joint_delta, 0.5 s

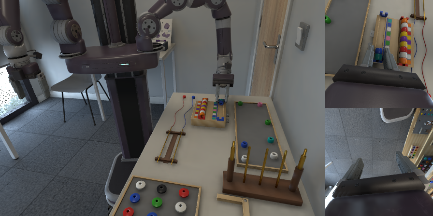R joints 17 4 32 122 0 23 -17, 315 -265 204, 0 0 -100, 0 100 0, 94. L joints 96 53 27 92 63 48 9, 174 506 60, 69 -17 -70, -24 -97 0, 30. Torso joints 772. Base. Camera 1039 289 519, -87 -6 -49, -3 100 -8

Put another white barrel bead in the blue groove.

R500501500499500500500500 L388422455546403430624500 B500500500
